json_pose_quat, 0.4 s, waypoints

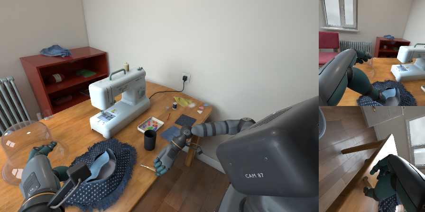R 384 -187 24, 47 16 -87, -27 96 3, 22, tips 15 21 124, 15 72 126, 6 44 75, -10 40 66, -21 39 60. L 471 126 331, 39 -69 -61, -91 -19 -36, 96, tips 15 12 123, 21 -106 124, 4 -106 125, -13 -107 122, -28 -104 102. Camera 147 227 686, 45 -71 -54, -81 -58 7
{"right": {"position": [0.384, -0.187, 0.024], "rotation": [0.249, -0.127, 0.959, 0.048], "gripper": 0.022, "thumb": [0.015, 0.021, 0.124], "index": [0.015, 0.072, 0.126], "middle": [0.006, 0.044, 0.075], "ring": [-0.010, 0.040, 0.066], "little": [-0.021, 0.039, 0.060]}, "left": {"position": [0.471, 0.126, 0.331], "rotation": [0.127, 0.646, -0.624, 0.422], "gripper": 0.096, "thumb": [0.015, 0.012, 0.123], "index": [0.021, -0.106, 0.124], "middle": [0.004, -0.106, 0.125], "ring": [-0.013, -0.107, 0.122], "little": [-0.028, -0.104, 0.102]}}

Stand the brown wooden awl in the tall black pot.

{"right": {"position": [0.384, -0.187, 0.014]}, "left": {"position": [0.471, 0.127, 0.331], "rotation": [0.127, 0.645, -0.624, 0.423]}}
